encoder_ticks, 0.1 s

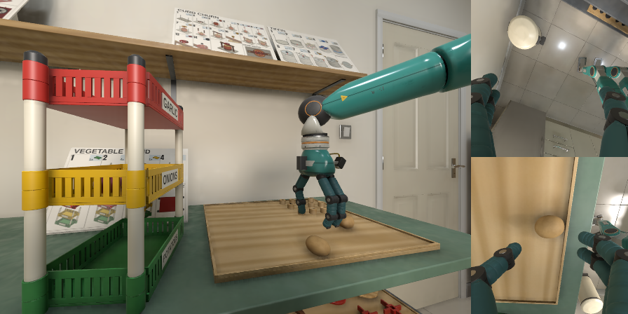R joints 89 100 -85 107 -78 77 42, 405 -445 960, 0 0 -100, -96 29 0, 73, tips 0 -45 145, 12 44 146, -12 44 147. L joints 99 134 -74 115 -66 101 -84, 234 522 1116, 0 0 -100, 0 -100 0, 126, tips 0 75 145, 12 -74 147, -12 -74 147. Torso joints 468. Base. Head -36 0. Camera 180 -53 1090, 81 -59 0, -59 -81 0
3066,3189,1086,3261,1159,2923,2523,73,0,-45,145,12,44,146,-12,44,147,3177,3572,1207,3358,1299,3194,1094,126,0,75,145,12,-74,147,-12,-74,147,468,0,0,2048,1637,2048

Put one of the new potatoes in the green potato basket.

3034,3178,1074,3259,1139,2887,2502,73,0,-46,145,12,44,146,-12,45,147,3177,3572,1208,3358,1299,3195,1095,126,0,75,145,12,-74,147,-12,-74,147,468,0,0,2048,1638,2048
